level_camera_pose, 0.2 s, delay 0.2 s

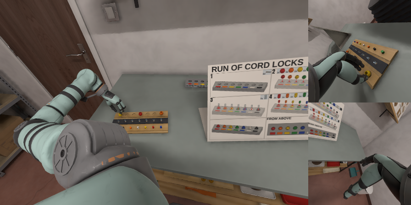R 408 238 -82, 0 100 0, 88 0 47, 81, tips 13 -10 103, 18 89 104, 3 90 105. L -244 468 464, 0 100 0, -96 0 29, 20, tips 13 -23 104, 21 -56 106, 6 -55 105. Base. Head 62 39. Camera 516, -9 68 73, 99 13 0
R602559230500600500588500547081t500500500i500500500m500500500 L439617366500600500404500529020t500500500i500500500m500500500 B500500500 E500500

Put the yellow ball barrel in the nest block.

L439618366500600500404500529021i500499500m500501500
